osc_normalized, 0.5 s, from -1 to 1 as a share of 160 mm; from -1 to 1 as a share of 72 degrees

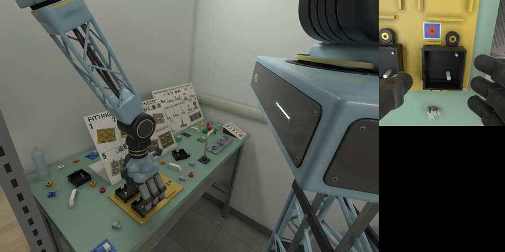R 459 -90 70, -2 0 -100, -89 46 2, 74, tips 0 -50 176, 30 48 178, 0 48 178, -30 48 178. Base. Camera 250 362 584, 12 -89 -43, -98 -17 8

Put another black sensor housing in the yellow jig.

[0.458, 0.085, 0.072, -0.003, -0.004, -0.067, -0.02, 0.000, 0.000, 0.000, 0.000, 0.000, 0.000, 0.000, 0.006, 0.000, 0.000, 0.006, 0.000, 0.000, 0.000, 0.000]
